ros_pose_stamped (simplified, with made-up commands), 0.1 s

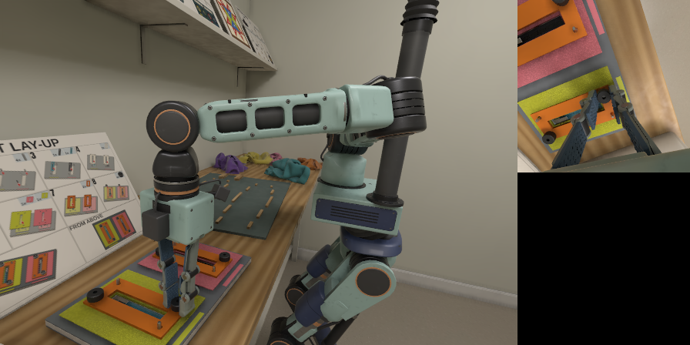R 267 534 49, 0 0 -100, -98 18 0, 23. Base. Camera 47 845 359, 29 -93 -24, -95 -31 6
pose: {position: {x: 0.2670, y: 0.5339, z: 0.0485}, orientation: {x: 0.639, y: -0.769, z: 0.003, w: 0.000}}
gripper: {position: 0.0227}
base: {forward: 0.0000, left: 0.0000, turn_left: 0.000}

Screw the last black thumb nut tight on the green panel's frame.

pose: {position: {x: 0.2670, y: 0.5340, z: 0.0446}, orientation: {x: 0.480, y: -0.877, z: 0.006, w: 0.003}}
gripper: {position: 0.0171}
